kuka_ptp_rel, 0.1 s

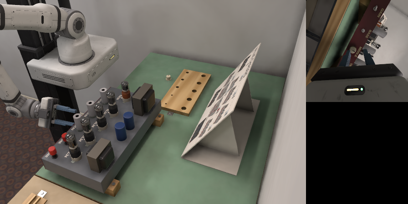R joints 96 60 130 73 80 48, 239 -295 76, 97 21 -12, -2 56 83, 40. Torso joints 534. Base. Camera 902 -896 795, -36 69 -62, 90 42 -6

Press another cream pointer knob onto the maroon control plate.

PTP_REL {A1 -0.86, A2 -3.53, A3 0.40, A4 -2.83, A5 -1.89, A6 -4.20}
